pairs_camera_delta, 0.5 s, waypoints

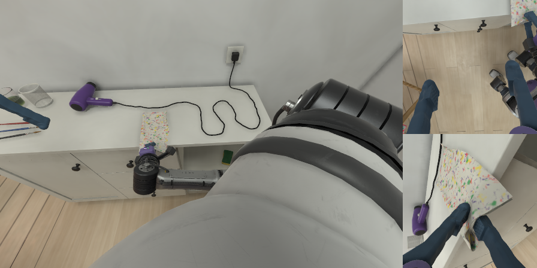R -202 54 625, -21 -34 92, 13 92 37, 2. L -410 -16 331, -3 51 86, 97 -19 15, 100. Camera 1338, 0 -63 -78

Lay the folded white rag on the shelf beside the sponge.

R: position x=-17 y=-88 z=-173 rotation rx=-7.8 ry=-15.4 rz=-25.0 grip=+2 | L: position x=+0 y=+0 z=+0
